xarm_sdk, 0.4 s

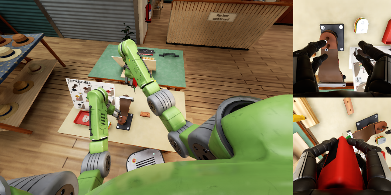R 571 -63 331, 0 0 -100, -68 73 0, 20, tips 20 -18 146, 18 18 145, -18 17 145, -18 -18 145. L 436 139 193, 0 0 -100, 47 88 0, 72, tips 18 44 146, 18 -44 147, -18 -44 146, -18 43 146. Base. Camera 101 -20 861, 52 -15 -84, -28 -96 0
right.set_servo_cartesian([571.4, -62.9, 330.8, 179.9, 0.0, -136.8])
right.set_gripper_position(134)
right.move_thumb(19.7, -17.9, 145.6)
right.move_index(18.4, 18.0, 145.2)
right.move_middle(-18.4, 16.9, 145.1)
right.move_ring(-18.4, -18.0, 145.5)
left.set_servo_cartesian([436.2, 139.1, 193.4, -179.9, 0.2, 152.1])
left.set_gripper_position(484)
left.move_thumb(18.5, 43.9, 146.5)
left.move_index(18.4, -43.9, 146.5)
left.move_middle(-18.4, -43.7, 146.4)
left.move_ring(-18.4, 43.3, 146.5)
base.move(0.0, 0.0, 0.0)

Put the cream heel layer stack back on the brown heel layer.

right.set_servo_cartesian([571.7, -62.2, 331.7, 179.9, -0.1, -136.8])
right.set_gripper_position(34)
right.move_thumb(18.7, 2.7, 136.1)
right.move_index(18.4, -15.0, 127.3)
right.move_middle(-18.4, -14.9, 128.1)
right.move_ring(-18.4, 13.1, 129.5)
left.set_servo_cartesian([446.8, 208.4, 140.6, -180.1, 0.0, 153.9])
left.set_gripper_position(487)
left.move_thumb(18.5, 43.7, 146.5)
left.move_index(18.4, -44.3, 146.5)
left.move_ring(-18.4, 43.6, 146.5)
